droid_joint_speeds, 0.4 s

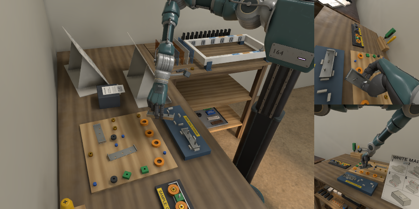R joints 37 94 -83 118 52 -13 21, 355 -340 123, -1 1 -100, 90 43 -1, 14, tips 15 32 124, 24 61 125, 7 61 126, -10 42 56, -22 42 51. Torso joints 883. Base. Camera 968 119 754, -63 -49 -60, -64 77 4

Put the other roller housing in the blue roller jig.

[0.35, 0.06, -0.58, 0.27, -1.71, -0.42, 2.04, 1.00, 0.000, 0.000, 0.000, 0.000, 0.000, 0.000, 0.000, 0.000, 0.000, 0.000, 0.000, 0.000, 0.000, 0.000, 0.000, 0.000, 0.000, 0.000, 0.000]
